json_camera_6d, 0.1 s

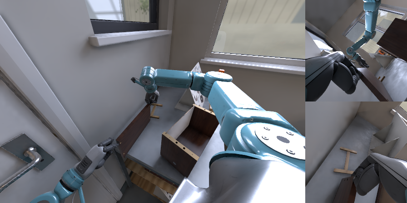R -18 24 632, -26 85 46, 63 -21 75, 0, tips 21 44 80, 17 48 124, 6 44 74. L -153 181 420, 38 -5 92, -38 90 21, 0, tips 21 -44 80, 17 -47 124, 6 -44 74. Base. Head -44 37. Camera 1308, 0 -80 -59
{"right": {"position": [-0.018, 0.024, 0.632], "rotation": [-0.731, -0.482, 0.483, 0.631, -0.207, 0.748], "gripper": 0.000, "thumb": [0.021, 0.044, 0.080], "index": [0.017, 0.048, 0.124], "middle": [0.006, 0.044, 0.074]}, "left": {"position": [-0.153, 0.181, 0.420], "rotation": [0.842, 0.433, -0.322, -0.384, 0.900, 0.206], "gripper": 0.000, "thumb": [0.021, -0.044, 0.080], "index": [0.017, -0.047, 0.124], "middle": [0.006, -0.044, 0.074]}, "base": [0.000, 0.000, 0.000], "head": [-0.773, 0.637]}

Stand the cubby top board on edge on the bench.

{"right": {"position": [-0.029, 0.031, 0.626], "rotation": [-0.743, -0.457, 0.489, 0.621, -0.198, 0.759], "gripper": 0.000, "thumb": [0.021, 0.044, 0.080], "index": [0.025, 0.018, 0.107], "middle": [0.006, 0.044, 0.074]}, "left": {"position": [-0.151, 0.178, 0.429], "rotation": [0.846, 0.412, -0.339, -0.361, 0.910, 0.204], "gripper": 0.000, "thumb": [0.021, -0.044, 0.080], "index": [0.013, -0.073, 0.127], "middle": [0.006, -0.044, 0.074]}, "base": [0.000, 0.000, 0.000], "head": [-0.771, 0.638]}
